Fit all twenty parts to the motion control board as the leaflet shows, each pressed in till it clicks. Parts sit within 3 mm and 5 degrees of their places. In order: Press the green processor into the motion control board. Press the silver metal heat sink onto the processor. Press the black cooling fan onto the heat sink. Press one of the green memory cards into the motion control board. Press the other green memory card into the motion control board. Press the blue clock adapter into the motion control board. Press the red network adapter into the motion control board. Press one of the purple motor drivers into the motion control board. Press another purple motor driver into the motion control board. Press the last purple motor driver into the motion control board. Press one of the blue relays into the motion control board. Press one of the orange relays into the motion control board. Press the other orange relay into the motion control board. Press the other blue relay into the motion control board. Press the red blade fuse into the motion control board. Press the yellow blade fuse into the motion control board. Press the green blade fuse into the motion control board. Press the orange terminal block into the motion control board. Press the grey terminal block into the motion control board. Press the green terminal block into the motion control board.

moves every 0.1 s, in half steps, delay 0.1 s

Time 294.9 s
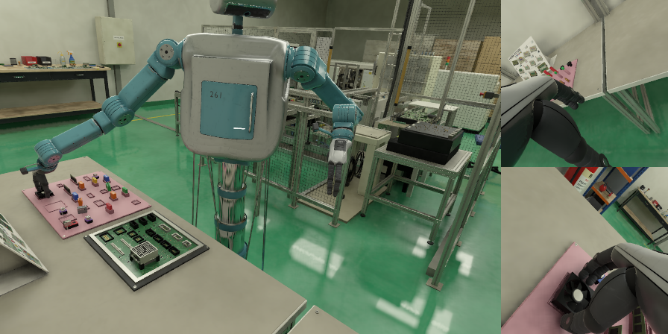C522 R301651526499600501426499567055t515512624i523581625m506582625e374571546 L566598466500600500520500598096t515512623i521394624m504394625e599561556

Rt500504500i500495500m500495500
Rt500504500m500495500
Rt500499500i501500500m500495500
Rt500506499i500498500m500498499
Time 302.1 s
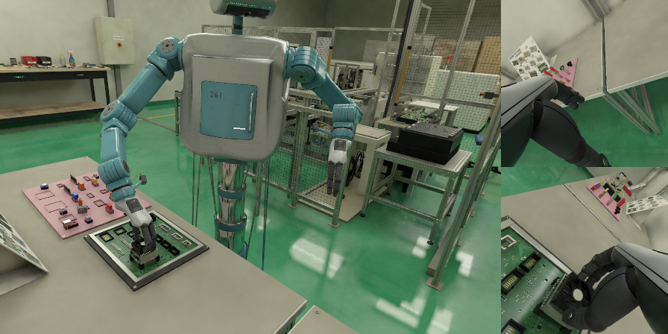C522 R428639436501600499572498431044t516517624i524576625m506576625e388569515 L566598466500600500520500598096t515512623i521394624m504394625e599561556

R499506498502496499500
R500508500
R500508500
R500508500
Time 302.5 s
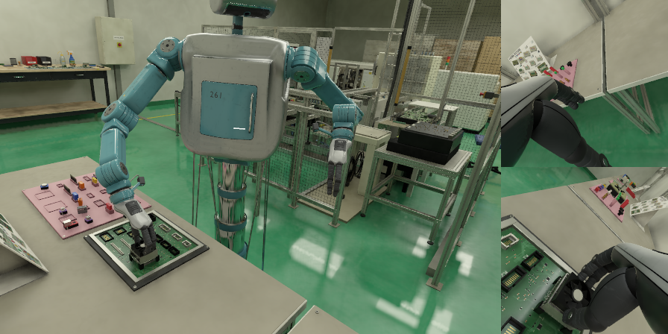C522 R428641435501600500574499433044t516517624i524576625m506576626e389569514 L566598466500600500520500598096t515512623i521394624m504394625e599561556

R501512502
R501520504
R499528504
R500536506
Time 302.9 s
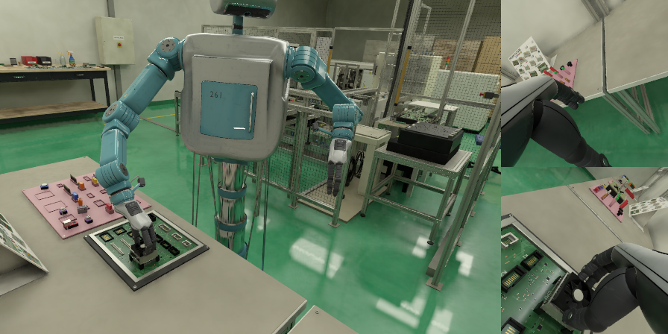C522 R428641435502600499574498433044t516516624i524575625m506575625e390569514 L566598467500600500520500598096t515512623i521394624m504394625e599561556

R500536506
R498532507
R497522505
R497510505
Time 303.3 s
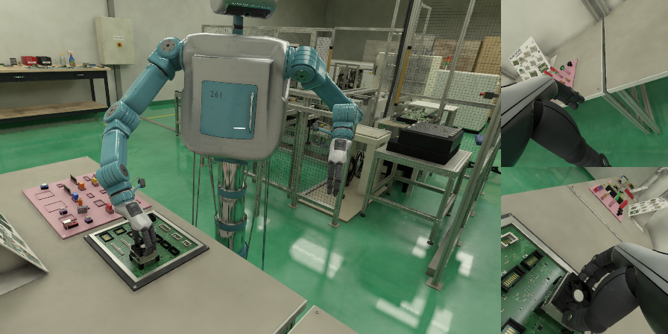C522 R429642435502600499574498433044t515515624i524574625m506574625e390569513 L566598467500600500520500598096t515512623i521394624m504394625e599561556

R499500503
R499494503
R498492501
R500494500m500484494
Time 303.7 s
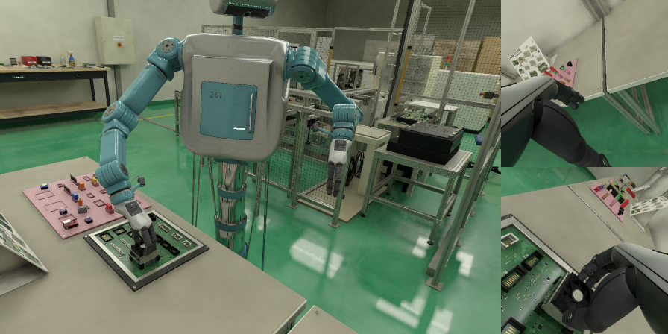C522 R428641435501600500574499433044t516516624i524575625m506575626e389569514 L566598466500600500520500598096t515512623i521394624m504394625e599561556

hold
hold
R500502500
R500504500t502526494i499487497m500488496
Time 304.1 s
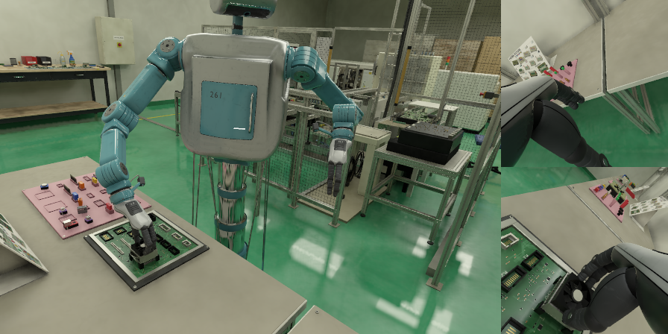C522 R428641435502600500574499433044t516516624i524575625m506575625e389569514 L566598466500600500520500598096t515512623i521394624m504394625e599561556

R500504500t500509499i500496499m500496499
Rt500499500i500501500m500501500
Rt500499500i500501500m500501500
Rt500499500i500502500m500502500
Rt500498500i500502500m500502500
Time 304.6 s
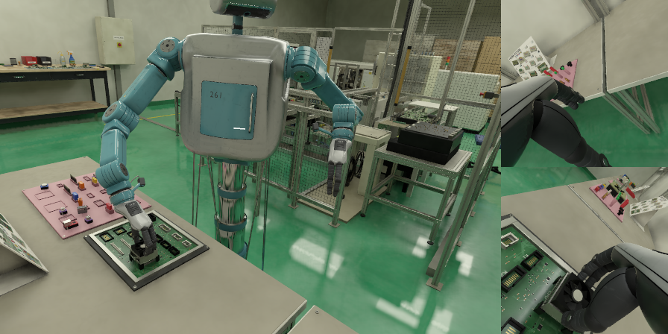C522 R429641435501600500574499433049t516513624i524577625m506577625e390569514 L566598466500600500520500598096t515512623i521394624m504394625e599561556

Rt500495500i500505500m500505500
Ri500505500m500505500
Rt500498500
Rt500501500i500501500
R500496500
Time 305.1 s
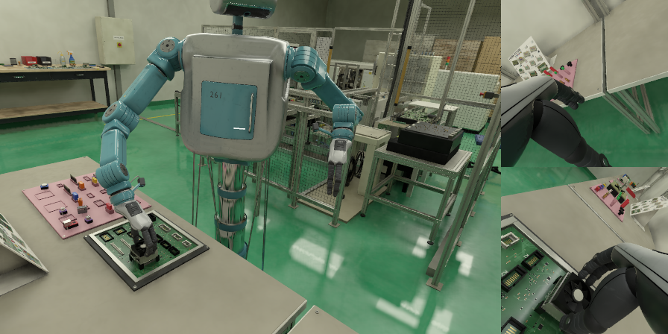C522 R428641435501600500574499433058t516509625i524582625m506582625e390569514 L566598466500600500520500598096t515512623i521394624m504394625e599561556

R500478500e485488498
R498462501
R500458500
R500464500
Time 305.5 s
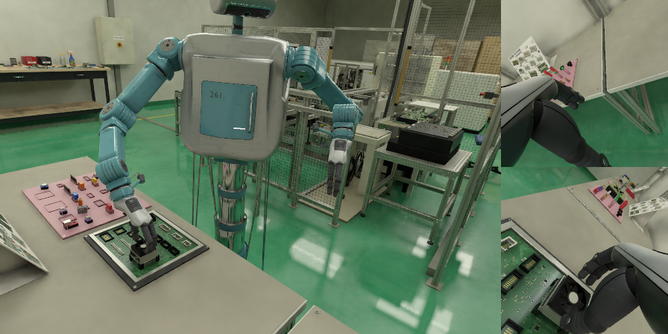C522 R428638435501600500574499433057t516511624i524582625m506582625e387567514 L566598466500600500520500598096t515512623i521394624m504394625e599561556

R500478500
hold
hold
hold
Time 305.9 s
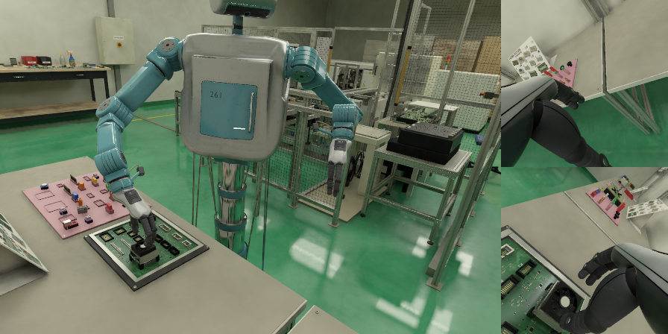C522 R428632435501600500574499433057t516511625i524582625m506583625e385566514 L566598466500600500520500598096t515512623i521394624m504394625e599561556

Re505506503
Re518522509
R500500500e528532514
Re532534515
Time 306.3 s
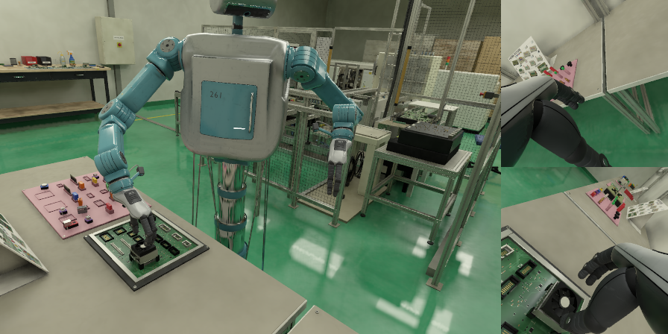C522 R428632435502600500574499433057t516511625i524582625m506583625e386567515 L566598466500600500520500598096t515512623i521394624m504394625e599561556

Re533532513
Re537530511
Re541530510
Re543528510
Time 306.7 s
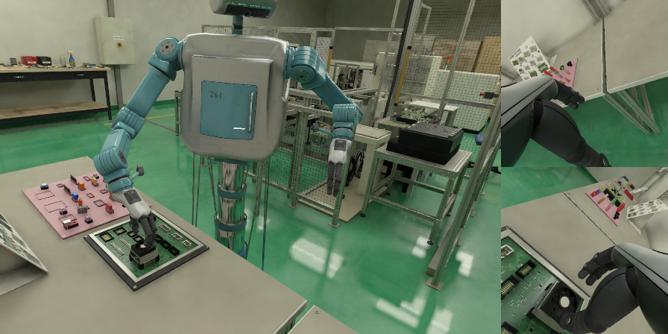C522 R428632435502600500574499433057t516511625i524582625m506583625e393574518 L566598466500600500520500598096t515512623i521394624m504394625e599561556

Re542524506
hold
hold
hold
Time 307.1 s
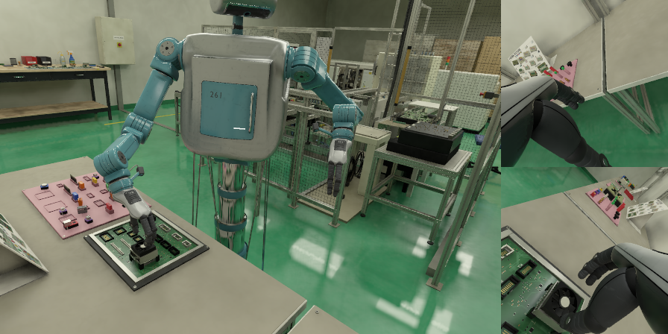C522 R428632435502600500574499433057t516511625i524582625m506583625e401579520 L566598466500600500520500598096t515512623i521394624m504394625e599561556

R484500516500506500500t499504500i500497500m500497500
R464502532500514500500t499509500i500491500m500491500
R443504552500524500500t500512500i500488500m500488500e474520571
R428504565498530501500t500511500i500488500m500488500
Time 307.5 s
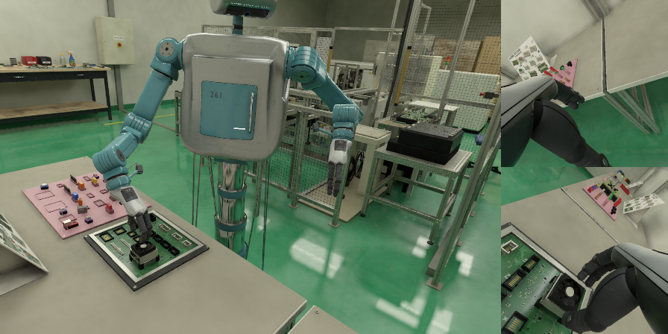C522 R423632440501600500569499428046t515516625i524576625m506577625e398580524 L566598466500600500520500598096t515512623i521394624m504394625e599561556

R422504571498532501500t500510500i500488500m500488500
R420504571500534500500t500510500i500495500m500495500
R418506574500534500500t500504500i500494500m500495500
R418506574500534500500t500505500m500496500
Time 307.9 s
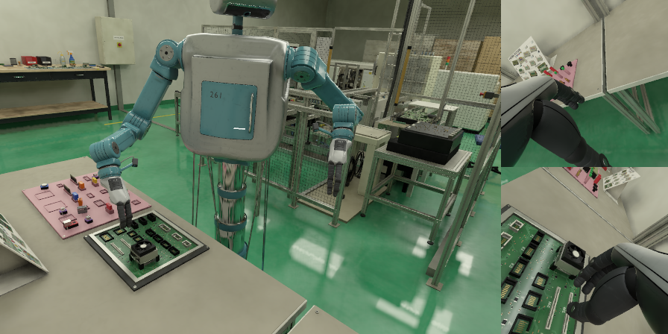C522 R406633455501600498549498413021t515529625i524565626m506565625e392583544 L566598466500600500520500598096t515512623i521394624m504394625e599561556

R418504574500534500500t500503499m500498499
R418504574500534500500t501513496i499493498m500494497e493488584
R418506574500532500500t500501500i500499500m500499500e500486580
R420506573500532500500i500501500
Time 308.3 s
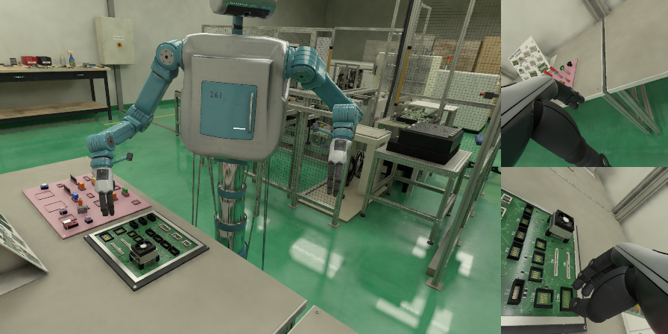C522 R389634471501600498526497404008t516537623i524558625m506560624e388581563 L566598466500600500520500598096t515512623i521394624m504394625e599561556

R420504573498534501500
R418504574498534501500
R418506574500534500500
R418506574501534502500
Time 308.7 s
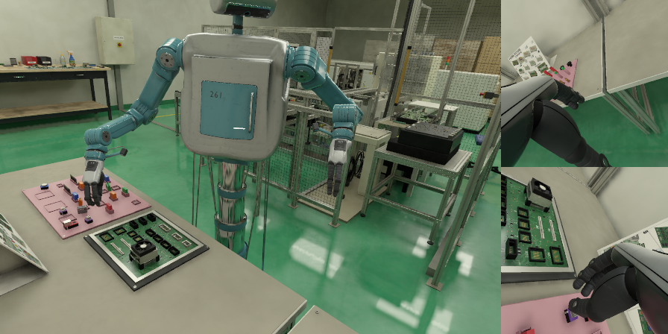C522 R371635487501600496502496400013t515532624i524561625m506561625e388577579 L566598466500600500520500598096t515512623i521394624m504394625e599561556

R418506574501534502500
R418504574500534500500e518490538
R420504573500534500500
R420506573501534502500
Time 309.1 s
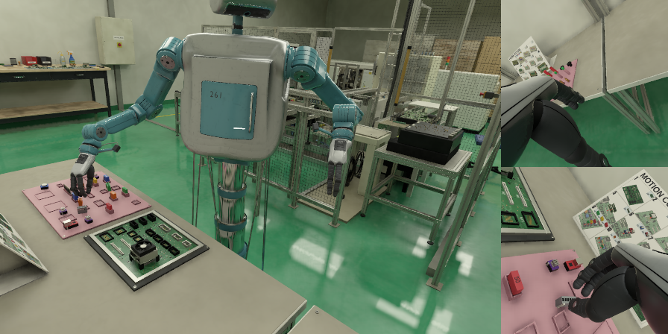C522 R354636502500600496476496403014t515532624i524561625m506561625e391573589 L566598466500600500520500598096t515512623i521394624m504394625e599561556

R420504571501534502500
R418504574501534502500
R418504574501534502500
R420506573501534502500
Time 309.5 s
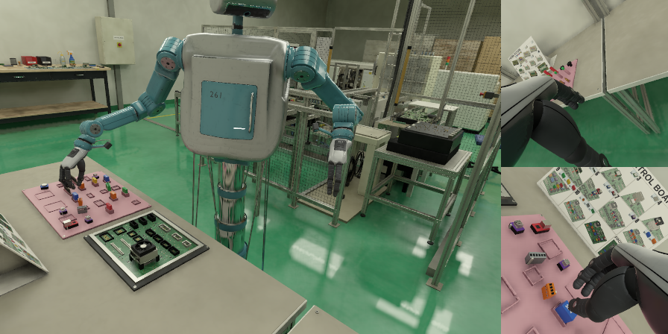C522 R336637518498600496453496412014t515532624i524561625m506561625e393571594 L566598466500600500520500598096t515512623i521394624m504394625e599561556

R428512565499530503500
R440518555501524502500
R461524535500518500500
R479526519500510500500
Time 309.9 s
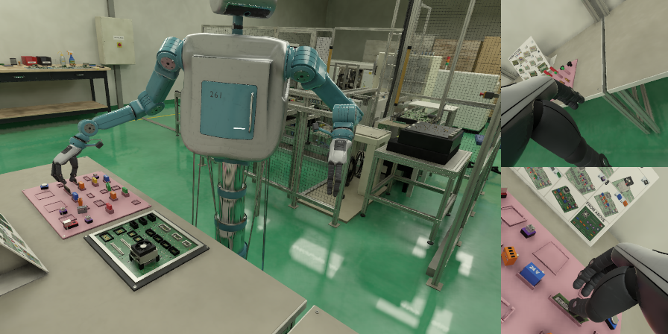C522 R322640531497600496436495423014t515532624i524561625m506561625e392570594 L566598466500600500520500598096t515512623i521394624m504394625e599561556

R492518507501504502500
R497506503
hold
hold
R499516498500502500500
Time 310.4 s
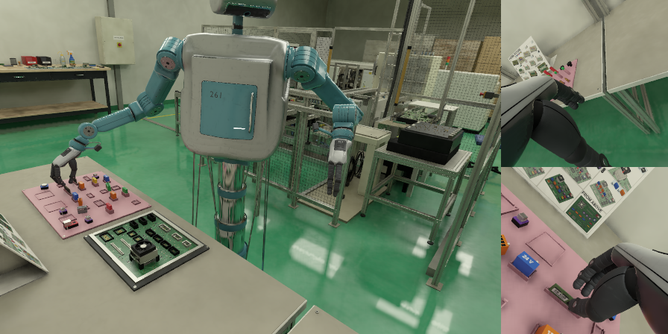C522 R320643533496600496434495425014t515532624i524561625m506561625e392571593 L566598466500600500520500598096t515512623i521394624m504394625e599561556

R497530497499502498500
R497530497
R497520499
hold
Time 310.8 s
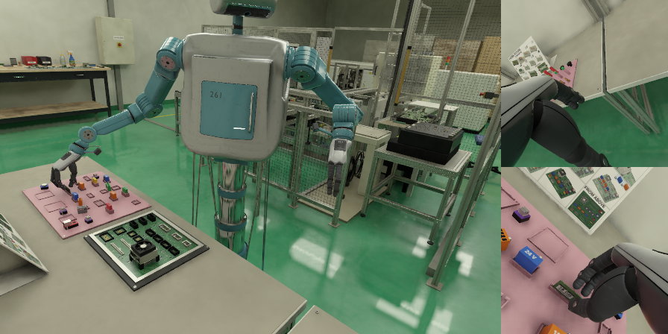C522 R320647533497600496433495426014t515532624i524561625m506561625e391572590 L566598466500600500520500598096t515512623i521394624m504394625e599561556

hold
hold
Rt500505500i500496500m500495500
hold
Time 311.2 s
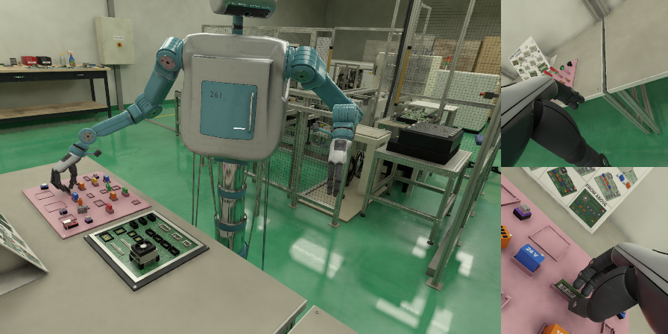C522 R320648532497600496433495426013t515532624i524561625m506561625e391572589 L566598466500600500520500598096t515512623i521394624m504394625e599561556

Rt500506500i500495500m500495500
Rt500505500i500495500m500495500
Rt500505500i500495500m500495500
Rt500501500i500495500m500499500
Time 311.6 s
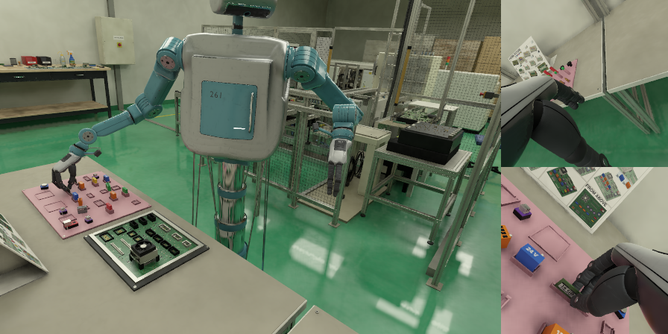C522 R320648533497600496433495426002t515538625i524555625m506555625e391572589 L566598466500600500520500598096t515512623i521394624m504394625e599561556

Rt501507497i499498499m500498498
Rt501515494i498495497m500495496
Rt502520491i498493496m499492495
Rt502518493m499492496
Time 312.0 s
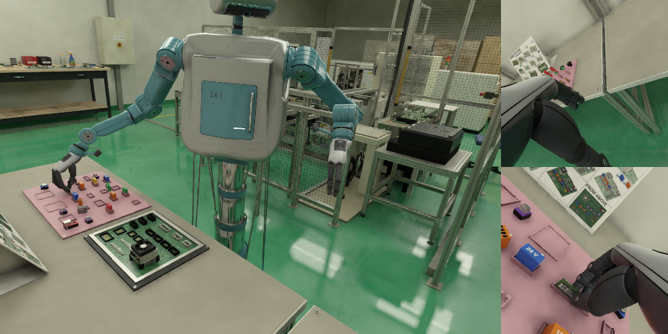C522 R320648533497600496433495426000t515540624i524554625m507554625e391572589 L566598466500600500520500598096t515512623i521394624m504394625e599561556

R500500500
Ri498492497
hold
hold
R500494500
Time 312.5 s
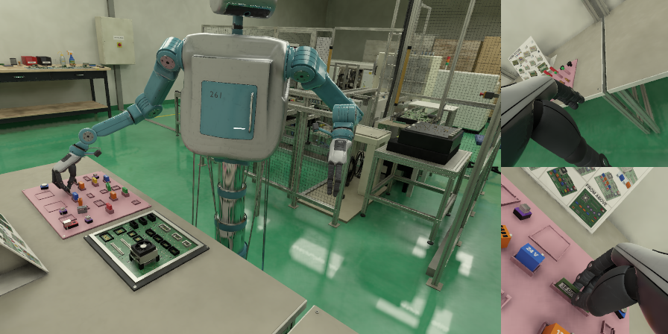C522 R320648533497600496433495426000t515541624i524554625m506554625e391572589 L566598466500600500520500598096t515512623i521394624m504394625e599561556

R500484500
R502468499
R508456491
R530454470
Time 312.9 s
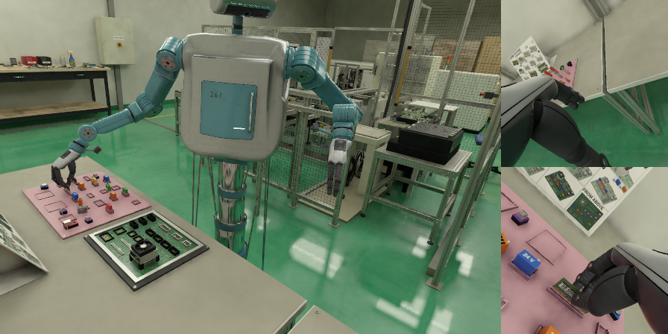C522 R320643532497600496433495426000t515541624i524554625m506554625e391571591 L566598466500600500520500598096t515512623i521394624m504394625e599561556

R552460446498500501500
R566474431e546536486
R573488425
R575496424
